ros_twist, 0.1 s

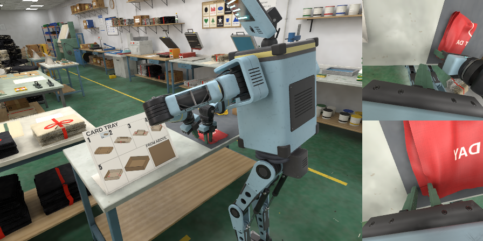R 308 102 816, 1 -6 -100, 0 -100 6, 26. L 285 223 904, 0 -43 -90, 1 -90 43, 0. Base. Camera -515 976 1474, 71 -58 -40, -64 -76 -5

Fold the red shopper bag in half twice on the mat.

right_twist: {linear: {x: 0.002, y: -0.017, z: 0.000}, angular: {x: -0.05, y: -0.01, z: 0.01}}
right_gripper: {position: 0.024}
left_twist: {linear: {x: 0.000, y: 0.000, z: 0.000}, angular: {x: 0.00, y: 0.00, z: 0.00}}
left_gripper: {position: 0.000}
cmd_vel: {linear: {x: 0.000, y: 0.000}, angular: {z: 0.00}}
